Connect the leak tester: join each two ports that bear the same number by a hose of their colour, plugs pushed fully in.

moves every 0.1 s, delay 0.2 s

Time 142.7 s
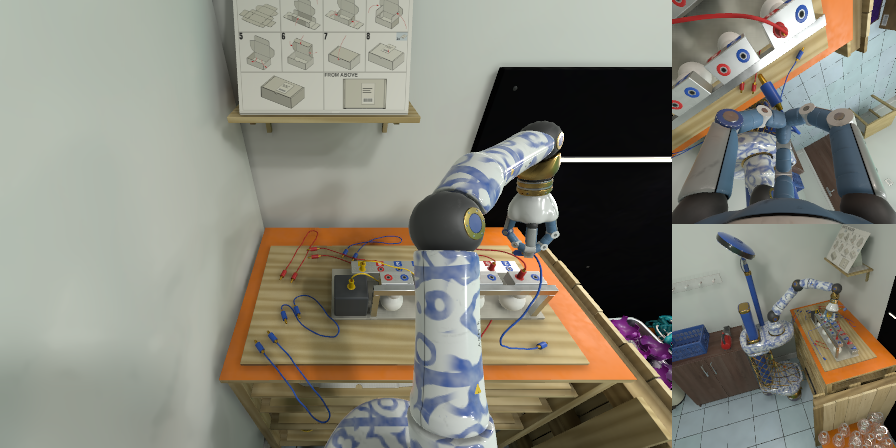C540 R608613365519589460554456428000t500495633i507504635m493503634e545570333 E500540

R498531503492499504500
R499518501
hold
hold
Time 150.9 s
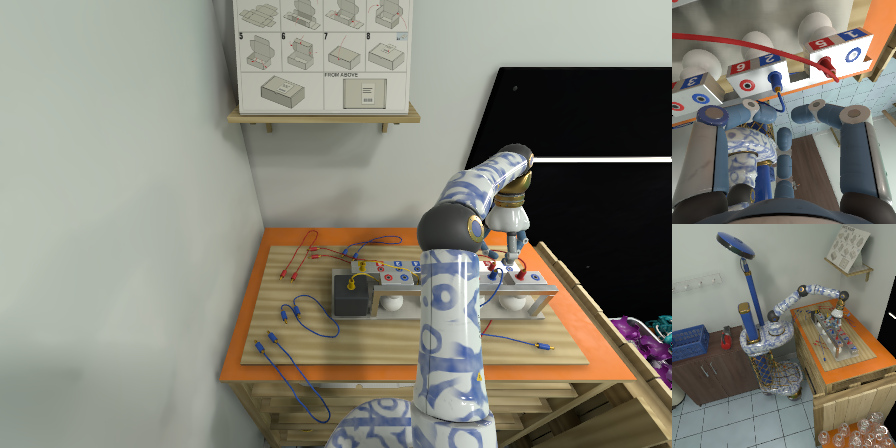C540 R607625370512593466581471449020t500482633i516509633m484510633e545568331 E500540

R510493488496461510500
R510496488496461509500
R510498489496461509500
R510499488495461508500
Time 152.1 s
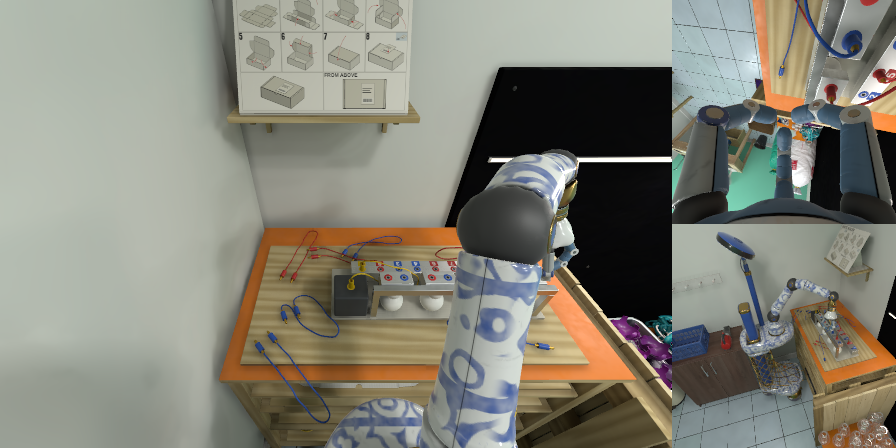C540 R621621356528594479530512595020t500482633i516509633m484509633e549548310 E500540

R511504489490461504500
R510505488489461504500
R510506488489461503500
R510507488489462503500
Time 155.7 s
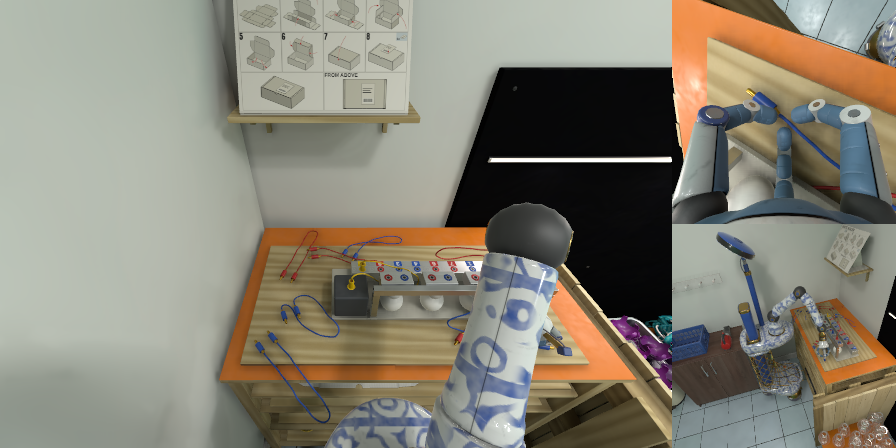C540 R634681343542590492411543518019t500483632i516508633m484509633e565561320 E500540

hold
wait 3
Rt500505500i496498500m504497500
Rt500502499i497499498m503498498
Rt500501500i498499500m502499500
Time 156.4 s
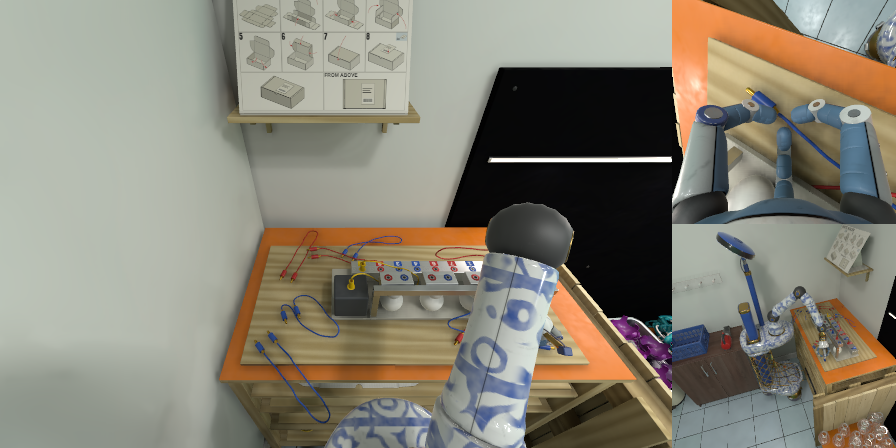C540 R634681343542591492411542518018t500483632i515508633m485509633e565561320 E500540

Rt500500499i498499499m501499499
Rt500503499i495498498m504497498
Rt500499500i499500500m501500500
Rt500502500i497498499m503499499
Rt500501501i501500501m499501501
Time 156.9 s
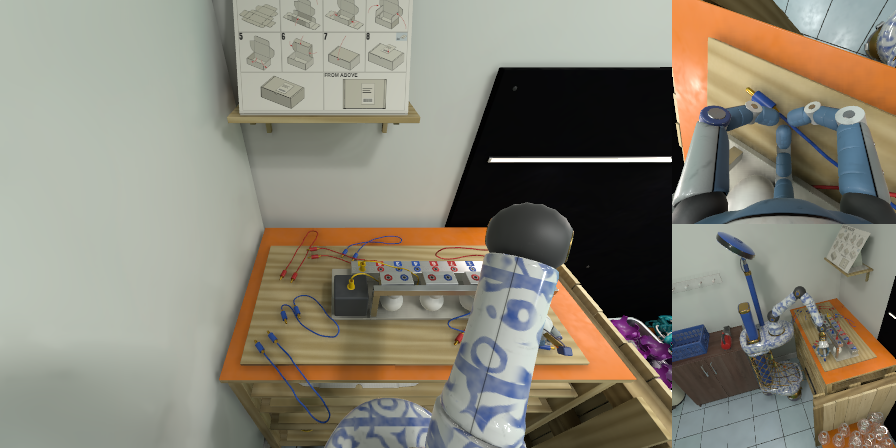C540 R634681343542591492411542518010t500485632i510506631m489506631e565561320 E500540

Rt500501500i499499500m501499500
R500501500t500500501i502501502m499500502
Rm499500501
R500501500i501501501
Rt500505500i496498500m504498500
hold
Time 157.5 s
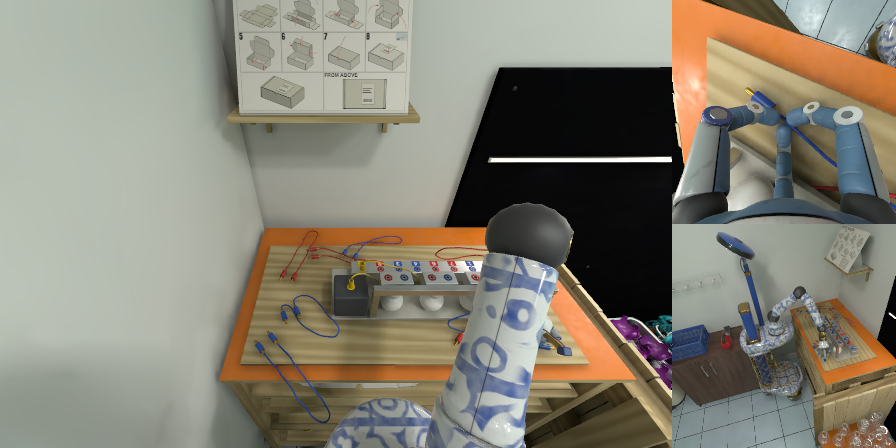C540 R634681343542591492411542518010t500486633i511506633m489506632e565561320 E500540

Rt500505500i495497500m504498500
Rt500505500i495497500m504498500
Rt500505500i495497500m504497500
Rt500505500i495497499m505497499
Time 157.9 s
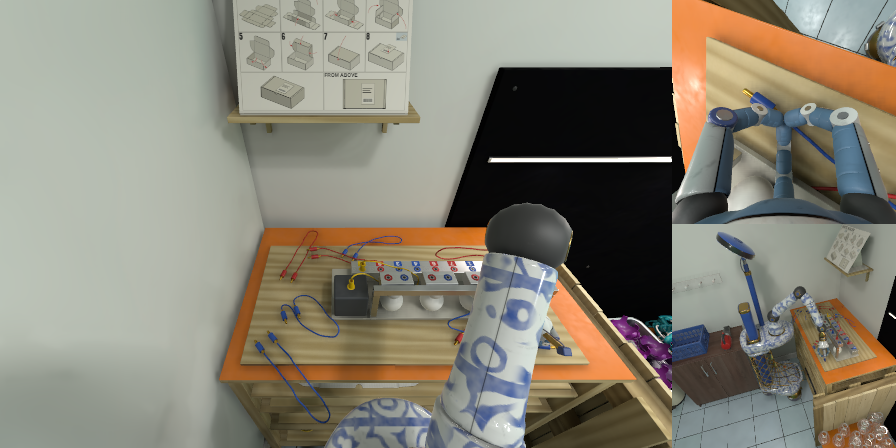C540 R634681343542591492411542518001t500492633i507504633m492504633e565561320 E500540

R501499500t500506499i493496498m507497498
R500496500t500503498i495497496m505498496
R500492500t500506496i491495493m509495493
R500487500t500509493i487493489m513493489
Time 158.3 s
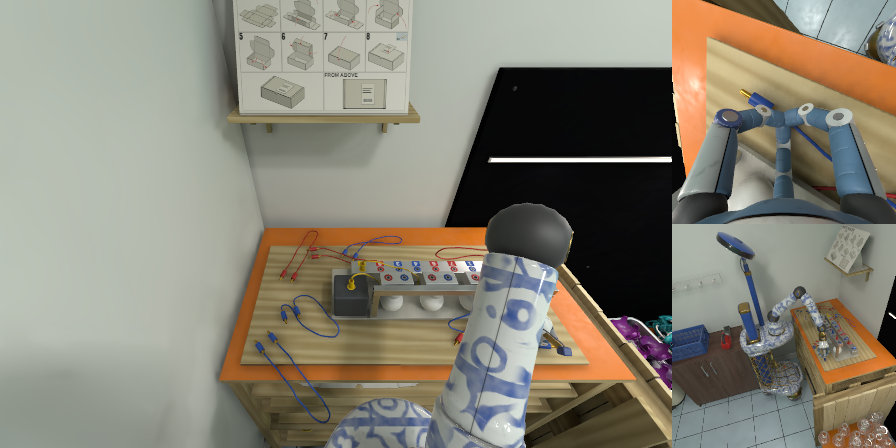C540 R634681343542591492411542518000t500495635i506504636m493504636e565560320 E500540

R500483500t500510493i486492489m514492489
R500481499
R500484500
hold
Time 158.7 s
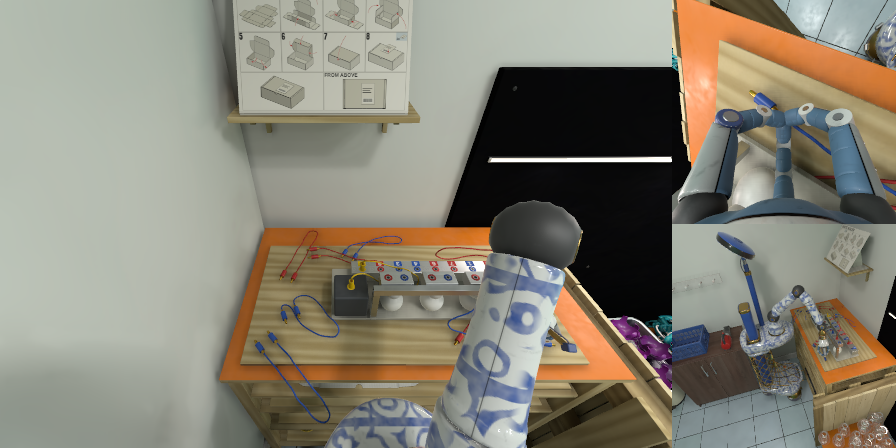C540 R634675343542591492411542518000t500495634i506504635m493504635e563556316 E500540

hold
hold
hold
hold
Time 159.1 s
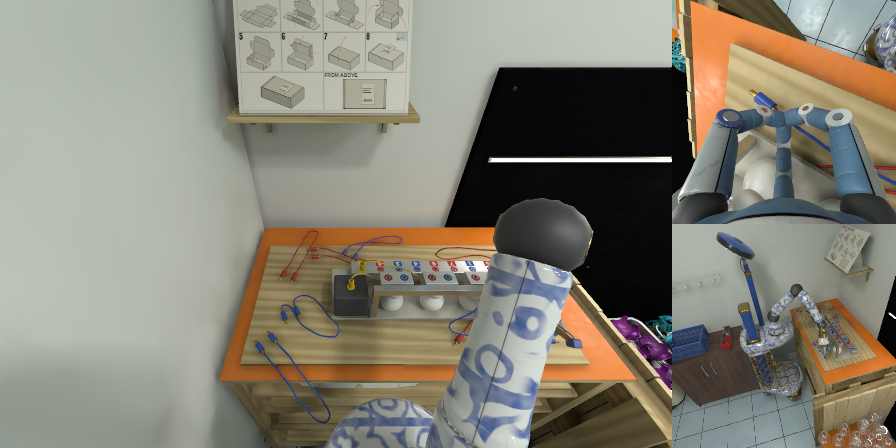C540 R634672343542591492411542518000t500495634i506504636m493504635e563555315 E500540

hold
hold
hold
hold
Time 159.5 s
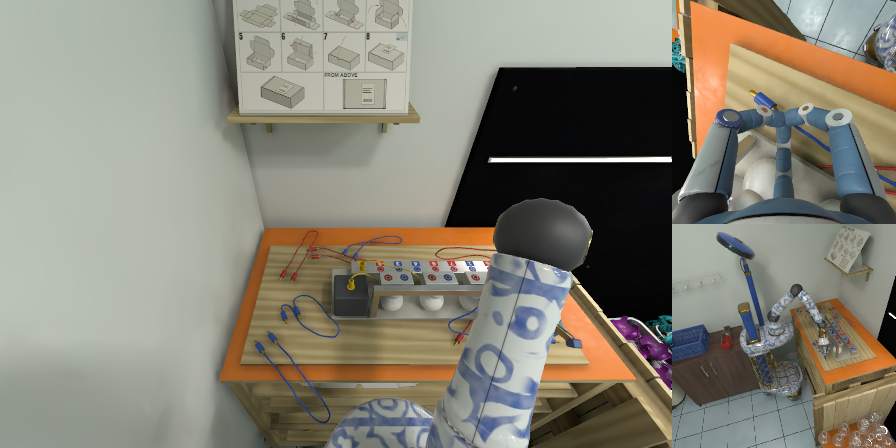C540 R634672343542591492411542518000t500495634i506504636m493504635e563555315 E500540

hold
hold
hold
hold
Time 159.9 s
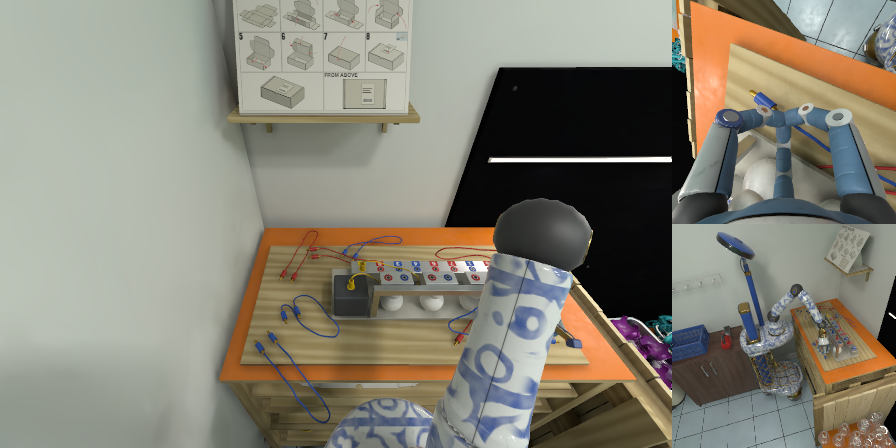C540 R634672343542591492411542518000t500495634i506504636m493504635e563555315 E500540

hold
hold
hold
hold
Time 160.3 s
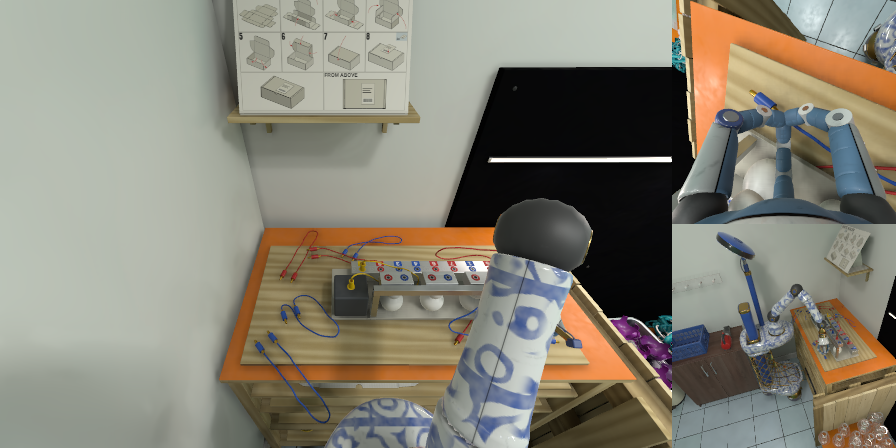C540 R634672343542591492411542518000t500495634i506504636m493504635e563555315 E500540

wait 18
R504490500506504499500
R508478502512509498500
R513464503520516497500
R518453506527522497500
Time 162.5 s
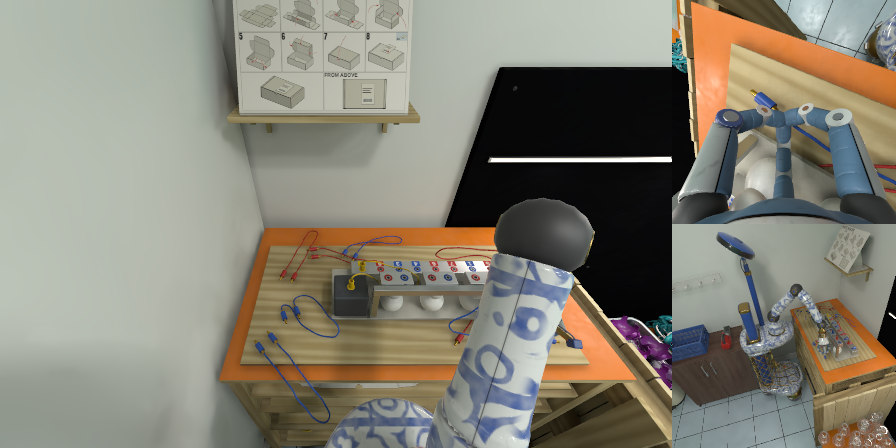C540 R635669343542591495413542524000t500495634i506504636m493504635e563552311 E500540

R521448509531524499500
R523449512532525500500
R523452519533526502500
R522456527532525504500
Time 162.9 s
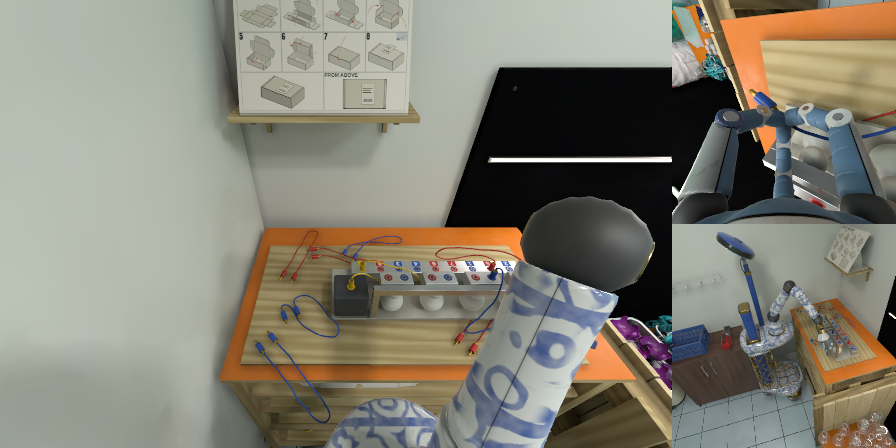C540 R643649347546587517428525565000t500495634i506504635m493504635e562543297 E500540

R522463535530524507500
R522469544530525509500
R521475550528524510500
R516479554526524512500
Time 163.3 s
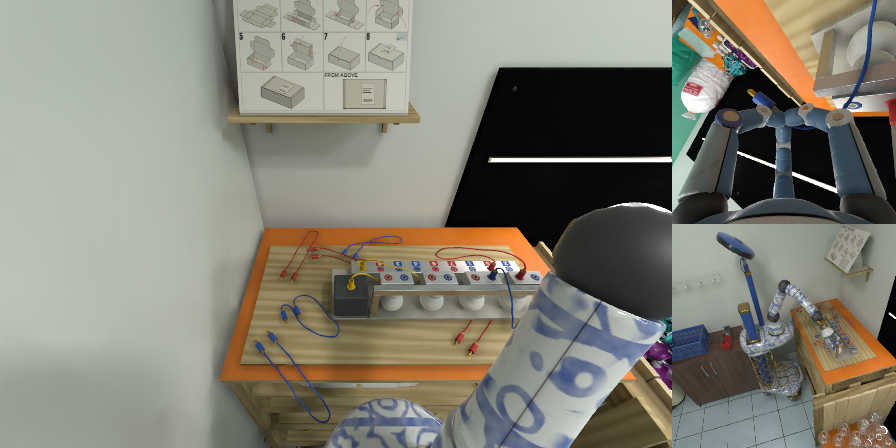C540 R653630361550578537460483590000t500495634i506504635m493504635e565543295 E500540

R501486553520526517500
R485495551514527523500
R476509549511528525500
R476522546509528525500
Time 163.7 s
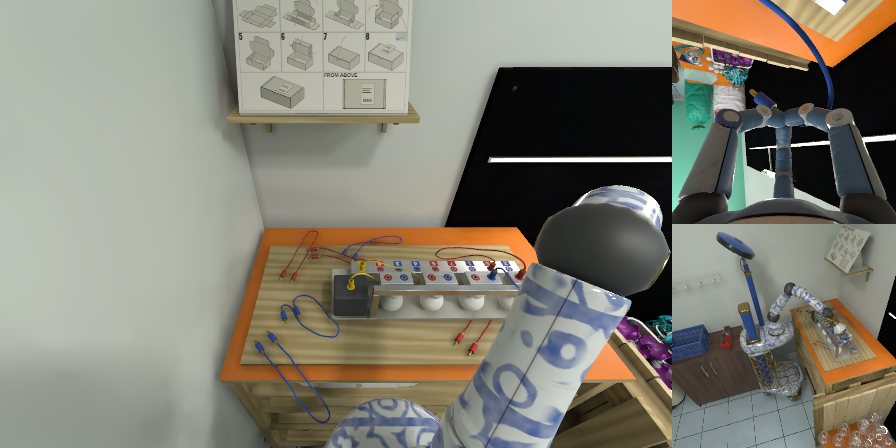C540 R656623384548576543504449586000t500495634i506504635m493504635e565552310 E500540

R480536539507525521500
R485546530505520516500
R491545518503512509500
R496538507501505504500e501518513
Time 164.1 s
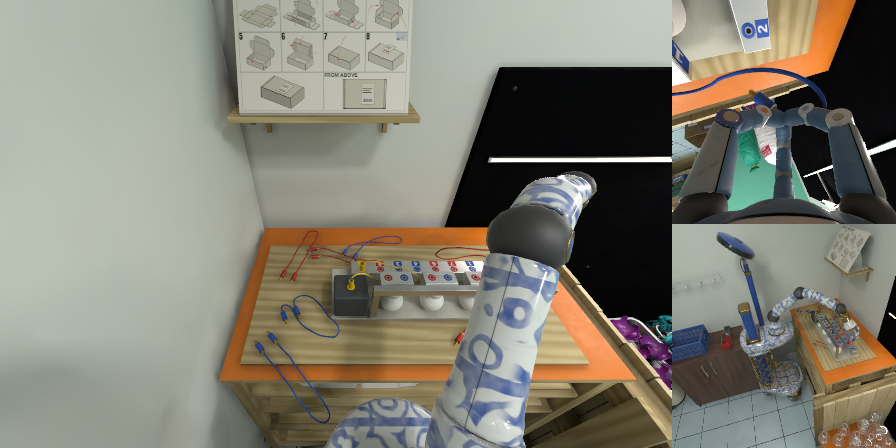C540 R646635402535587535553451569000t500495634i506504635m493504635e567568325 E500540

R498525502
R500514500501500500500
R500506499
R500501499
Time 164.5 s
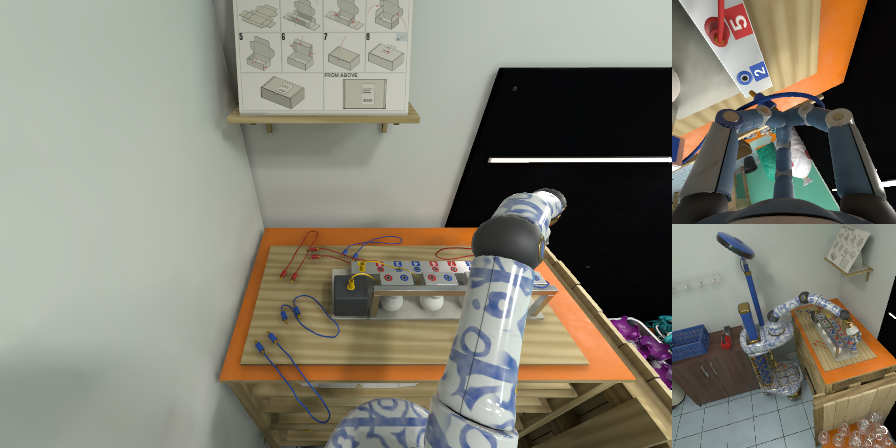C540 R644649405533588533562453563000t500495634i506504635m493504635e567573329 E500540

hold
hold
hold
hold
hold
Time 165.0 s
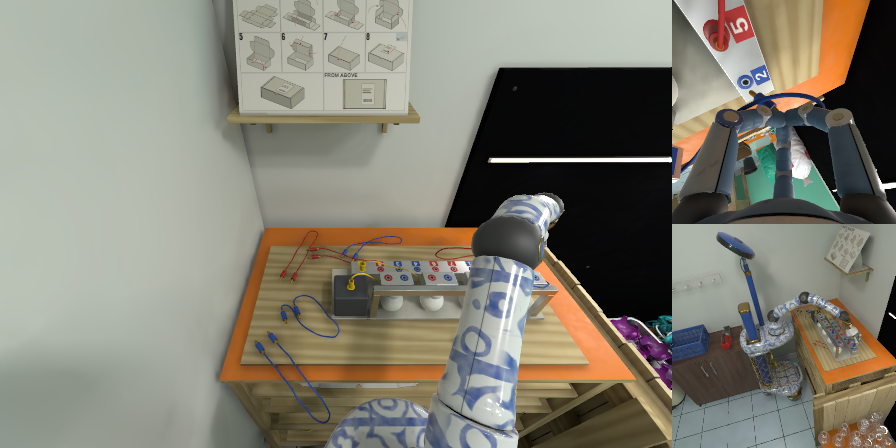C540 R644650405533588534562453563000t500495634i506504635m493504635e567573329 E500540

R499504500
R498507500
R497508500
R497508500
R499507500
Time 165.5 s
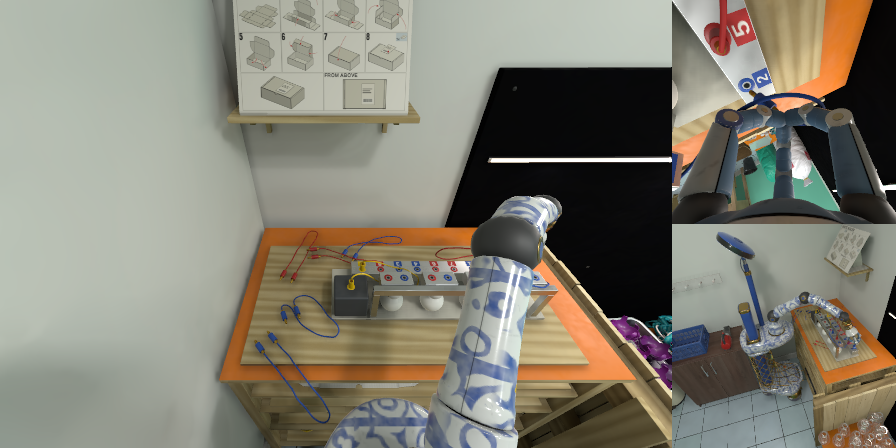C540 R643653405533588534562453563000t500495634i506504635m493504635e567574329 E500540

R502505500
R503503499
R501503499
R499503498
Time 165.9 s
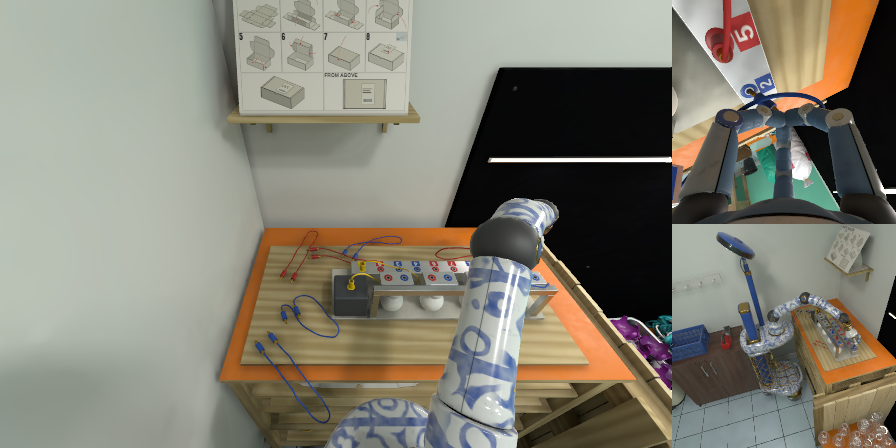C540 R643655405533588534562453563000t500495634i506504635m493504635e567575330 E500540

R498502497499500501500
R497500496
R497499496498500501500
R496499495497500502500
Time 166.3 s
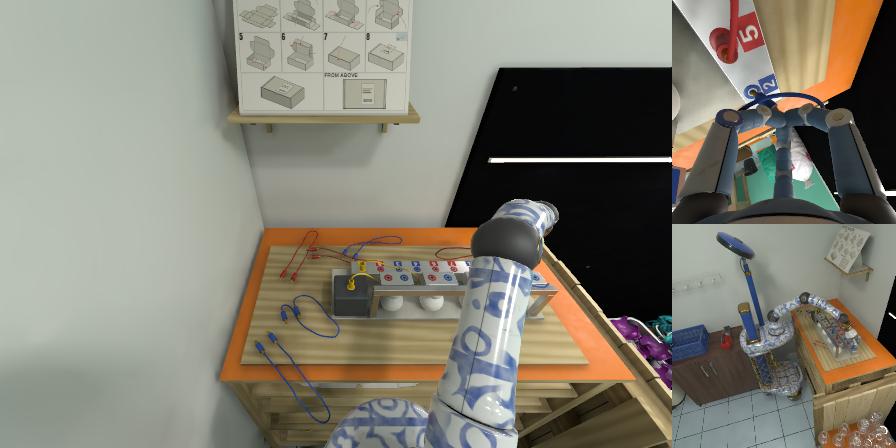C540 R643656404532589533562454563000t500495634i506504635m493504635e567574330 E500540

R496499494497501503500
R495500493497501503500
R495500493497500503500
R495501492497500503500
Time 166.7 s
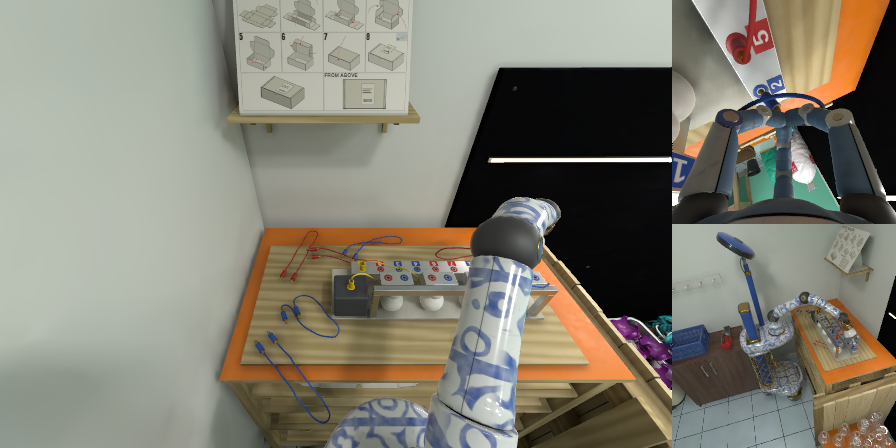C540 R641655402530591530564458565000t500495634i506504635m493504635e567573329 E500540

R496502493497500502500
R497502496
hold
R501501499
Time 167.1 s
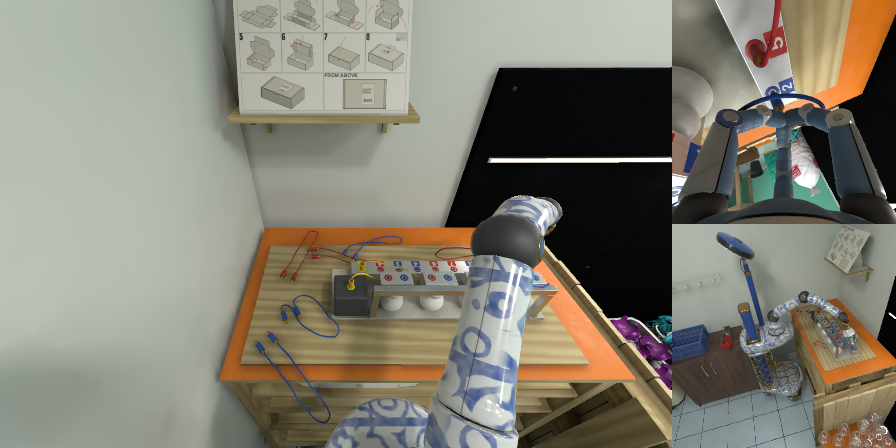C540 R639655399527593527565462566000t500495634i506504635m493504635e566572329 E500540

hold
hold
hold
hold
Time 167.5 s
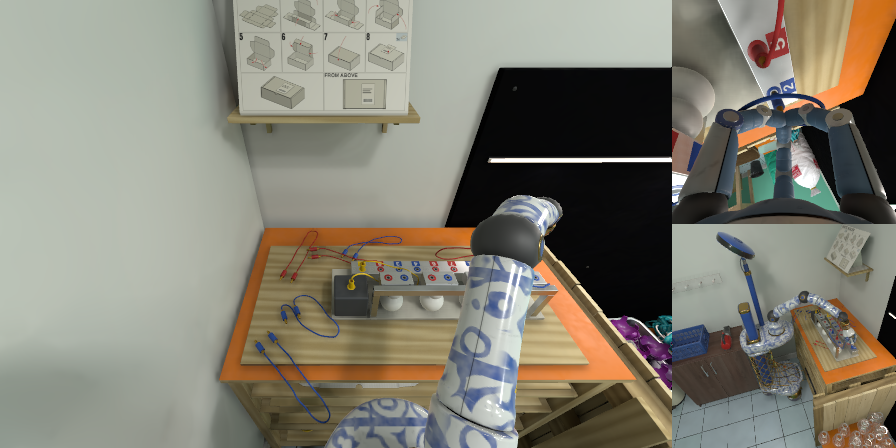C540 R639655399527593526565462566000t500495634i506504635m493504635e566572329 E500540

R501504500
R501508501
R501512501i486492489
R502515501
R502516501
R501515501
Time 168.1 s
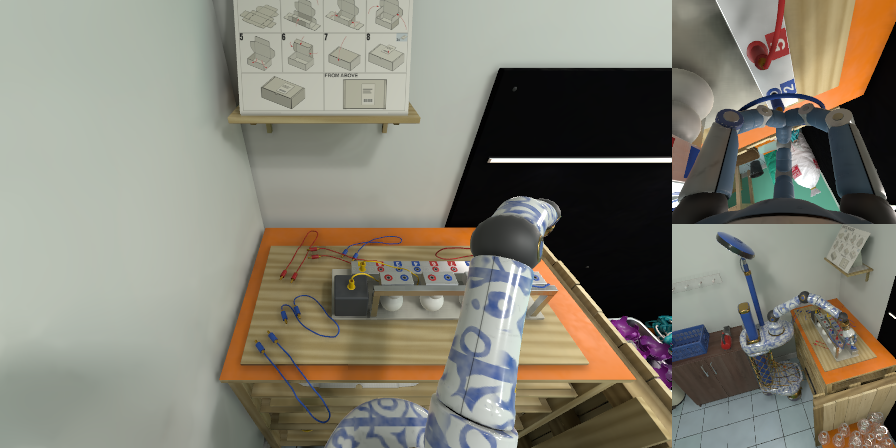C540 R640657399527592527565462566000t500495634i506504635m493504635e567573330 E500540

R501516501
R501516501
R501516501
R500517501
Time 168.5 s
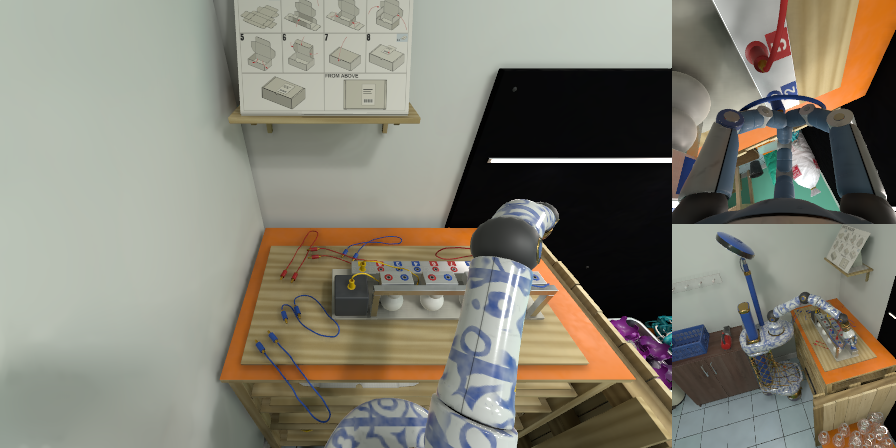C540 R640659400528592527564461566000t500496633i506505635m493505635e568574330 E500540

R500517501
R500517501
R500518501
hold
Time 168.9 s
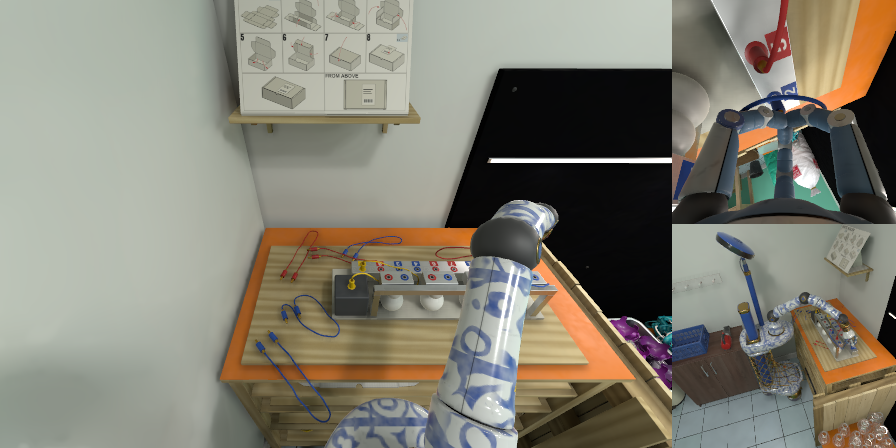C540 R640659400528592527564461566000t500497633i507506634m493506634e568574331 E500540

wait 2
R501519502
R502520502
R500518502
R498519502
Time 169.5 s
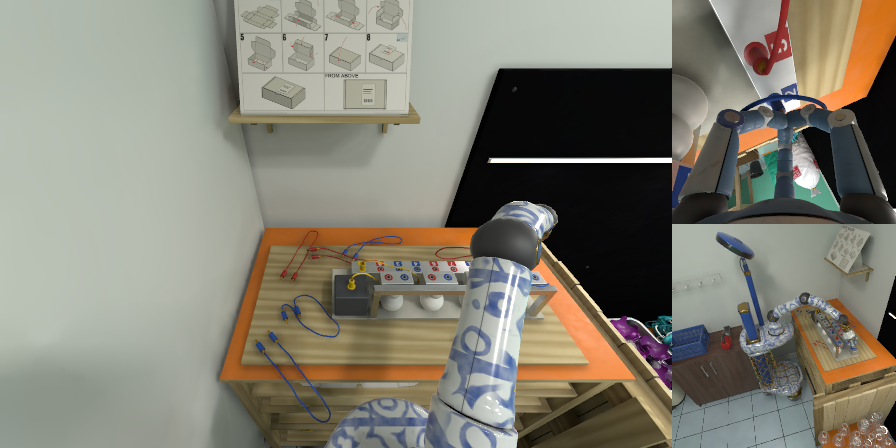C540 R641660400528592527564461566000t500497633i507506634m493506634e568575331 E500540

R497520501
R497521499499500502500
R498521498
R499521498
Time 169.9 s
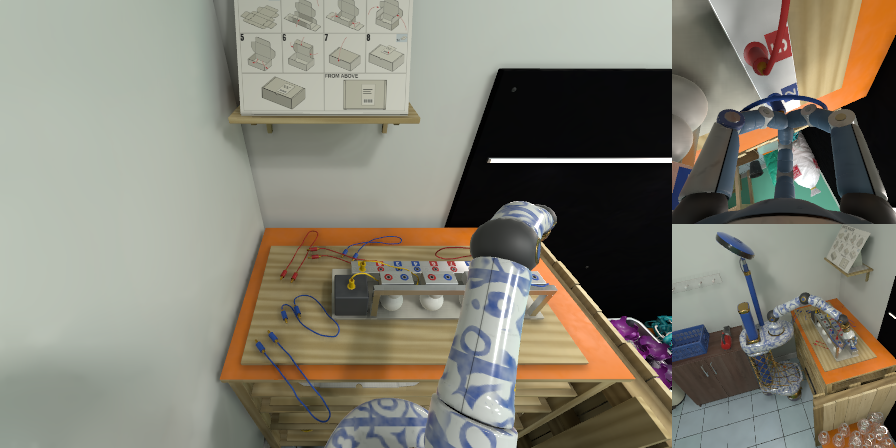C540 R640660400528592528564461566000t500498632i507507634m493507634e568575331 E500540

R501521499
R502522500
R501522502
R501522503
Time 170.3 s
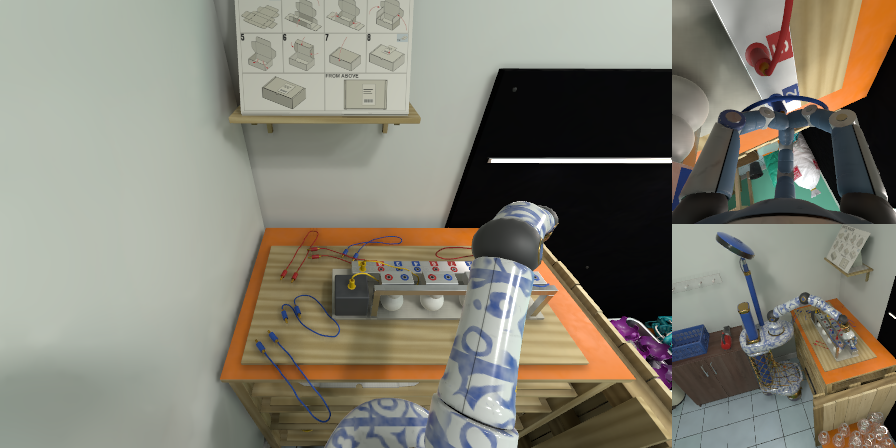C540 R641660400527592528564461566000t500498632i507507634m493507634e569575331 E500540

R500522502
R499522501
hold
hold
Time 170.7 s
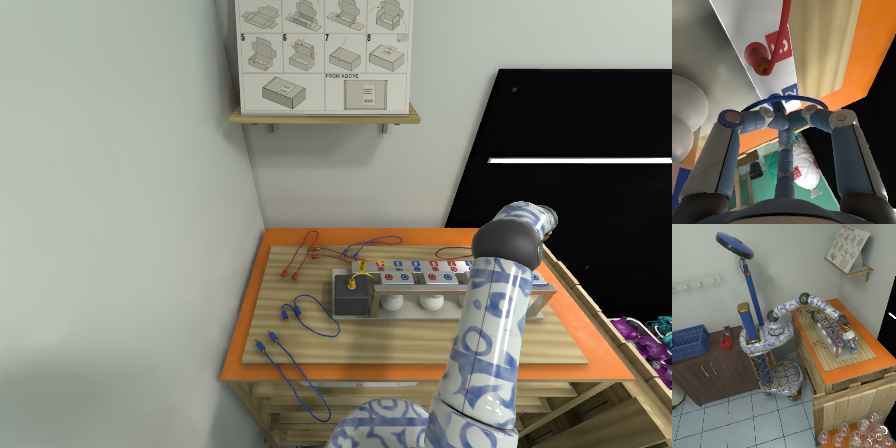C540 R641660401527592528565461566000t500498632i507507634m493507634e569575331 E500540

R500509502499500501500
R500514501498500501500t500506495i486489491m513490491
R499513500t500499497i493493494m507494494
R499509500t500487499i505500497m495501497
R499507500t500479502i514506499m487506499
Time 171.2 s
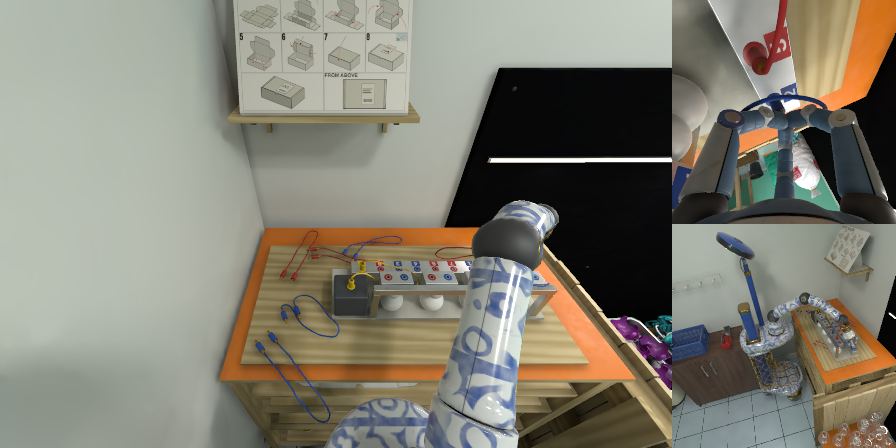C540 R641660400527592527564461566000t500497633i507506634m493506634e568575331 E500540

R498505499t500478503i516507501m485507501
R498502499t500477506i515508501m488506501
R500498500t500486501i511506500m495503500
R499490500i508506501m499501500
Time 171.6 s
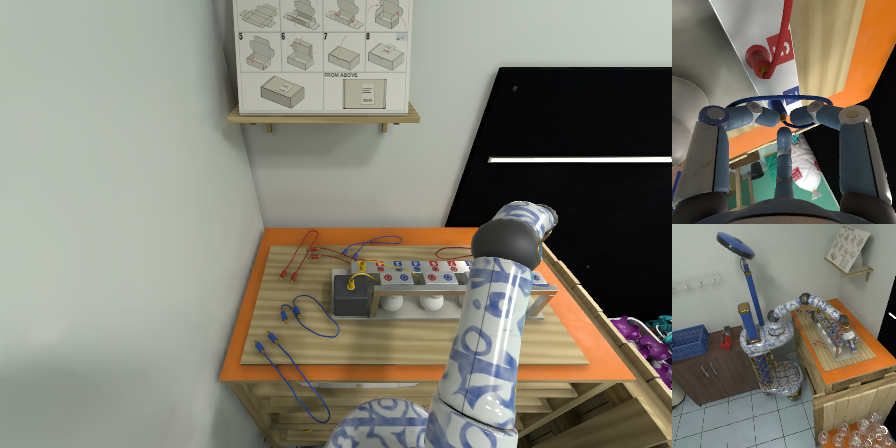C540 R640661399527593526565463566027t500478633i518510632m481511633e568575330 E500540

R497481498t500494502i499501501m504498499
R493469495499497500500t500501501i494498499m507496497
R488458490497493500500t500506499i491497497m510494495
R483452481493486499500t500508497i492496497
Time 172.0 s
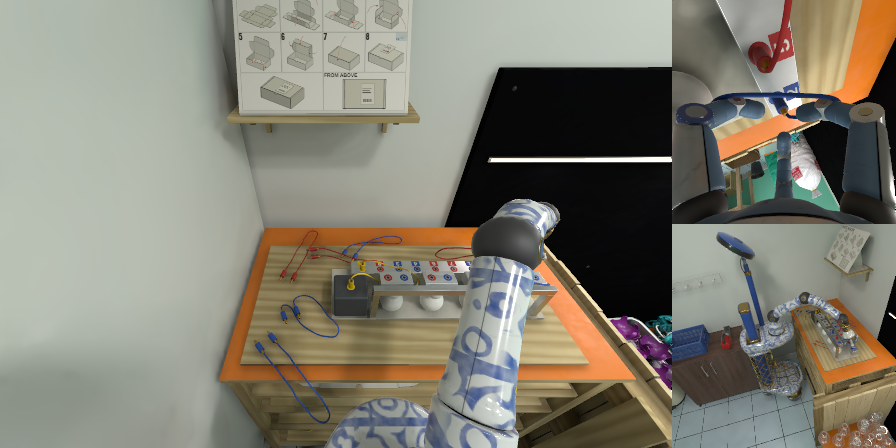C540 R639656398526593526565463567035t500467634i519509630m480512632e566570328 E500540

R479452474490480499500t500508496i492496497m508495497
R475453470489477500500t500502500i509505504m491505504
R472457467489475501500t500499502
R469466462488470501500
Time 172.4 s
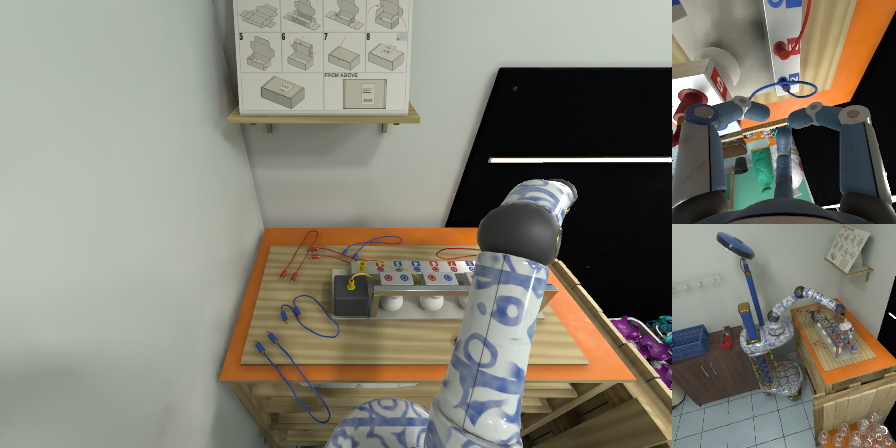C540 R631636389522595523546469583016t500477630i511506627m489506628e561556317 E500540

R465478458487466502500
R463492455487464503500i501501501
R462503454487463503500
R462509453488463504500
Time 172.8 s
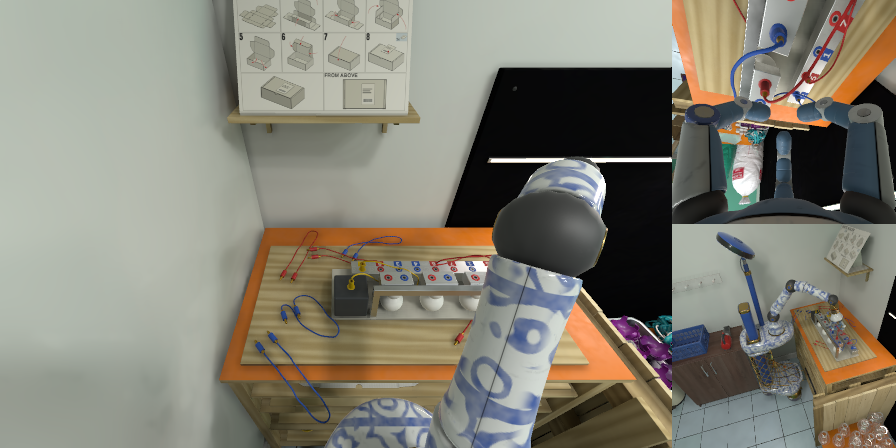C540 R617623372513598515503485599034t500475633i522512632m479512632e555544302 E500540

R462514455490464506500
R466526460492468506500
R472539467493473506500
R481550477495481504500
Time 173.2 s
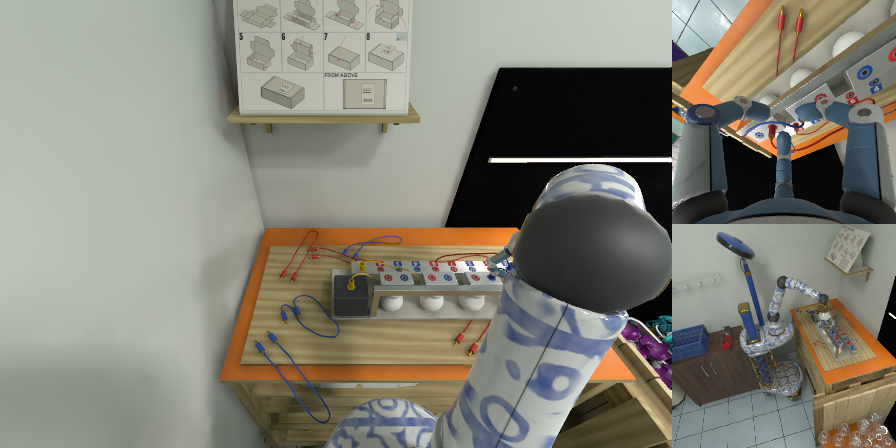C540 R601628352502600504452497587034t500475633i522513633m478512632e551538290 E500540

R490556486498490503500
R493558491499494502500
R495555493499496501500e510514528
R496547495499497500500
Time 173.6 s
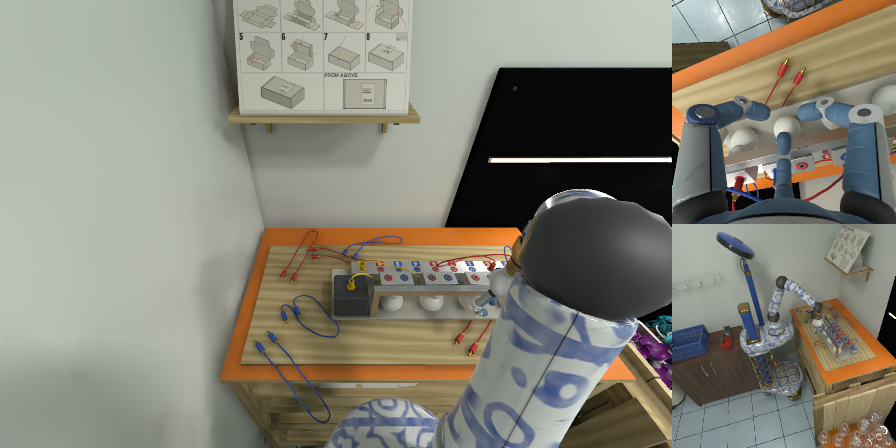C540 R593651343496600498432499573034t500475633i522513633m478512632e554541295 E500540

R498535498
R500523498
R500512499
R499505500
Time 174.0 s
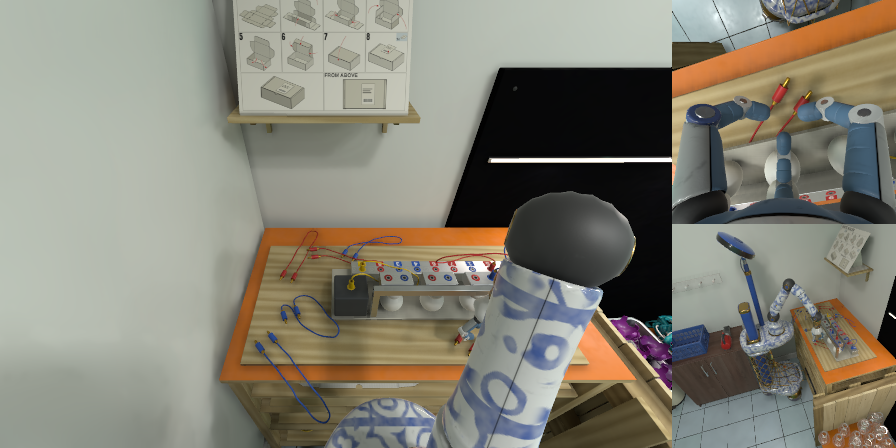C540 R592670341496600497429499570034t500475633i522513633m478512632e558546304 E500540

hold
hold
hold
hold
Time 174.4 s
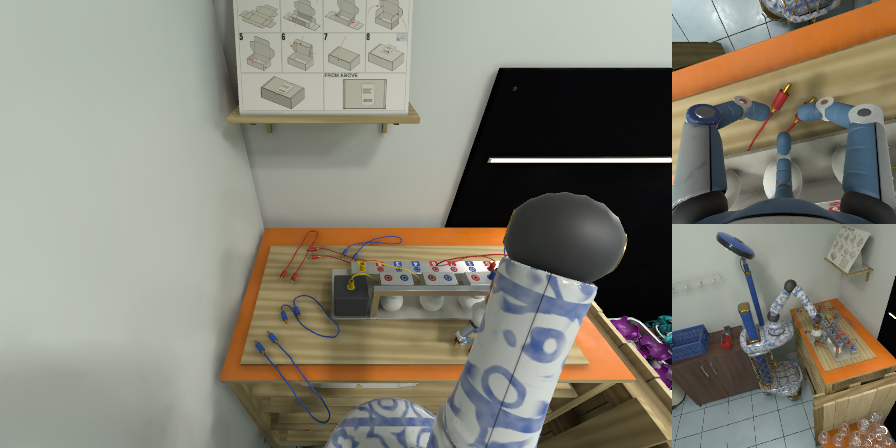C540 R592672341496600497429499571034t500475633i522513633m478512632e558547305 E500540

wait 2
R500507499
R499514499501500500500
R499516499502500500500
R499515498
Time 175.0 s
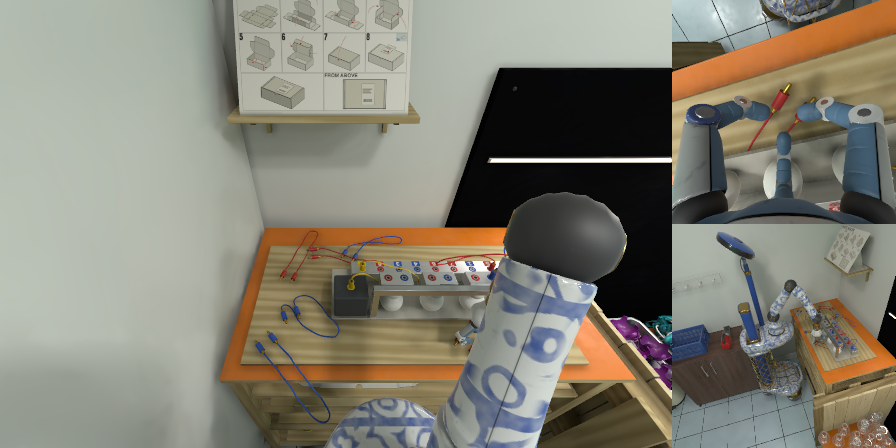C540 R592674341496600497429499570034t500475633i522513633m478512632e560548307 E500540

R499509498
R500503500
hold
hold
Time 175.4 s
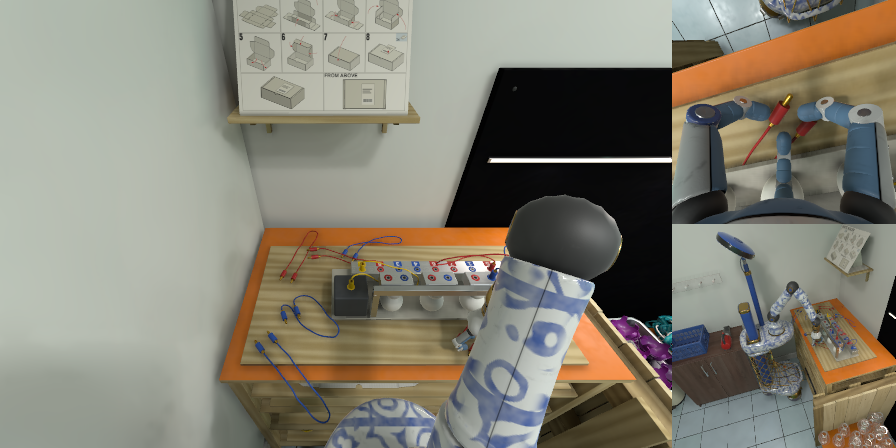C540 R591679340496600499429498570034t500475633i522513633m478512632e562549308 E500540

hold
R500502500
R500504500
R500504500
R500504500
